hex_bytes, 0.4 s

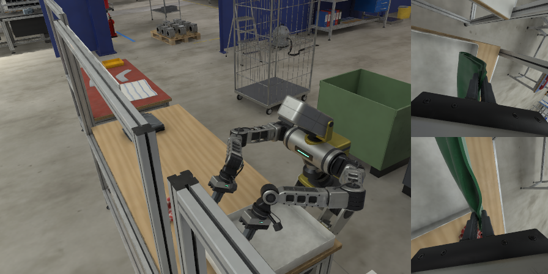R -23 950 1038, -45 86 -24, -76 -51 -40, 10. L 87 949 827, -45 86 -24, -76 -51 -40, 8. Base. Camera 1977, -3 51 86, 100 6 0

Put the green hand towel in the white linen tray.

8188309D17D37F780AEF881582F9D27B87FE803F33800800800
